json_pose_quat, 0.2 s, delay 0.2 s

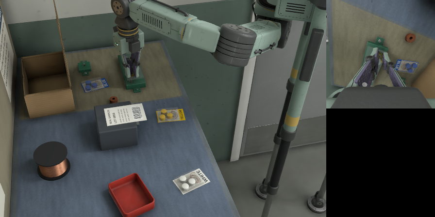R 648 211 65, 0 0 -100, 65 76 0, 11. Base. Camera 213 1277 895, 22 -72 -66, -96 -29 0
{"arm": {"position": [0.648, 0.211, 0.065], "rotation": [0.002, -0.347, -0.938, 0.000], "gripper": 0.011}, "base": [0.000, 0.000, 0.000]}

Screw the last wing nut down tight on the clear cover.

{"arm": {"position": [0.649, 0.211, 0.065], "rotation": [0.003, -0.673, -0.740, 0.000], "gripper": 0.007}}
